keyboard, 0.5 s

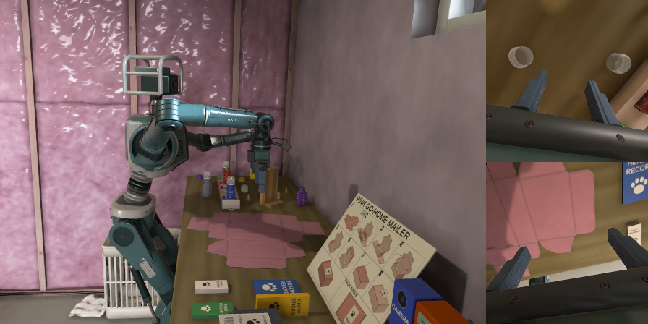R 69 342 1271, 0 100 0, 6 0 -100, 110. L 103 502 2151, 7 98 -17, -89 -1 -45, 54. Base. Camera 1424, 1 21 98, 100 -4 0

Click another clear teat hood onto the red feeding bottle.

L> d72 f33 w26 k3 q35 l3
